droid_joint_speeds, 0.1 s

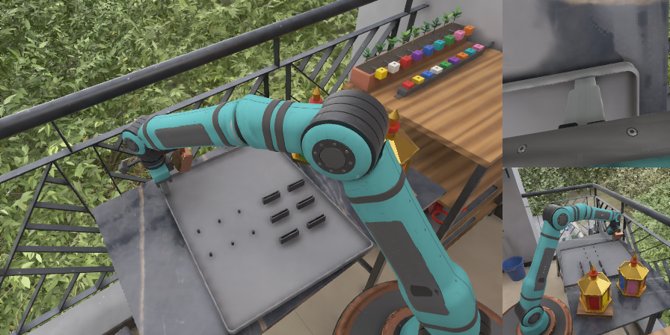R joints -37 29 84 0 67 120, 739 513 741, 0 0 -100, 99 12 0, 0. Camera 4 480 1479, 67 -24 -71, -40 -91 -8

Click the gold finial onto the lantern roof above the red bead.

[-0.04, 0.07, -0.13, 0.00, 0.06, 0.04, 1.00]
